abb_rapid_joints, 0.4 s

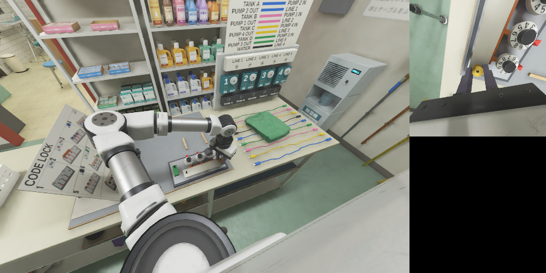R joints -25 99 100 124 88 77 141, 564 -235 66, 0 0 -100, 86 51 0, 25. Torso joints 639. Base. Camera 245 -29 630, 64 -24 -73, -36 -93 0
MoveAbsJ [-24.7,99.3,99.8,124.0,87.9,76.7,141.1], vmax, fine, tool0;
g_MoveTo 24.8;
Set_torso [638.6];
Set_base [0.0,0.0,0.0];

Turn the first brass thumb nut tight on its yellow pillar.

MoveAbsJ [-24.7,99.4,99.9,124.1,87.9,76.7,141.5], vmax, fine, tool0;
g_MoveTo 37.8;
